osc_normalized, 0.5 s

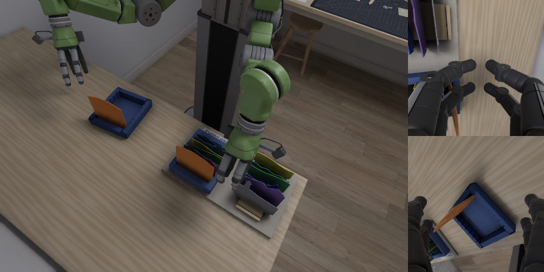R 487 -256 979, 31 35 -89, -56 -68 -47, 126, tips 19 -74 147, 18 74 147, -18 74 147, -18 -74 147. L 533 364 1010, 38 8 -92, 93 0 38, 11, tips 19 20 146, 18 -8 146, -18 -8 147, -18 20 146. Base. Camera 811 417 1574, -50 -26 -82, -54 84 6

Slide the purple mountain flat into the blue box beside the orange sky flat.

[-0.001, 0.002, 0.001, 0.000, 0.000, 0.000, -1.00, 0.000, 0.000, 0.000, 0.000, 0.000, 0.000, 0.000, 0.000, 0.000, 0.000, 0.000, 0.000, -0.427, 0.355, -0.278, 0.081, -0.005, -0.028, 0.82, 0.000, 0.000, 0.000, 0.000, 0.000, 0.000, 0.000, 0.000, 0.000, 0.000, 0.000, 0.000, 0.000, 0.000, 0.000]
